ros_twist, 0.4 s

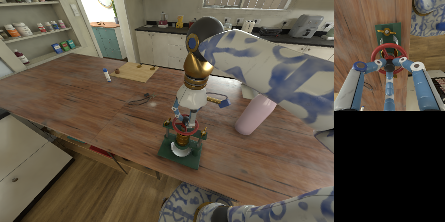R 288 202 241, 0 2 -100, -81 58 1, 18, tips 0 -16 145, 15 9 145, -16 10 146. Base. Head 20 46. Camera 15 179 557, 66 24 -72, 34 -94 0

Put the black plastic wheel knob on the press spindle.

twist: {linear: {x: -0.004, y: -0.002, z: 0.000}, angular: {x: -0.02, y: 0.01, z: -2.00}}
gripper: {position: 0.004}
thumb: {thumb_x: 0.000, thumb_y: 0.000, thumb_z: 0.000}
index: {index_x: 0.000, index_y: 0.000, index_z: 0.000}
middle: {middle_x: 0.000, middle_y: 0.000, middle_z: 0.000}
cmd_vel: {linear: {x: 0.000, y: 0.000}, angular: {z: 0.000}}
head: {pan: 0.00, tilt: 0.00}
